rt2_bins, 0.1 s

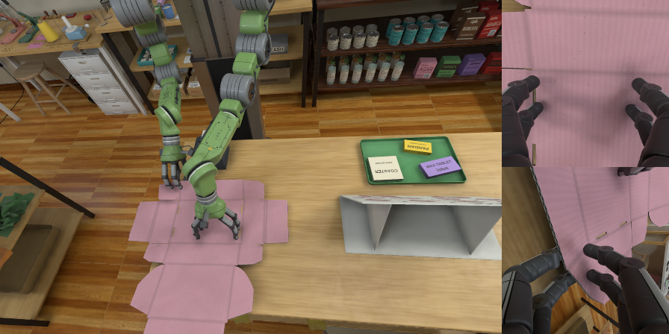R 507 -122 40, 70 0 -72, 71 -18 68, 17, tips 18 -27 148, 18 5 147, -18 8 147, -18 -14 147. L 677 48 23, 35 0 -94, 1 -100 0, 110, tips 19 63 147, 18 -63 147, -18 -63 146, -18 62 146. Base. Camera 956 289 829, -54 -15 -83, -5 99 -14

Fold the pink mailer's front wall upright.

0 129 129 128 135 137 123 250 128 133 126 128 121 125 128 121 126 128 135 125 128 128 128 128 128 128 33 128 128 128 128 128 128 128 128 128 128 128 128 128 128 128
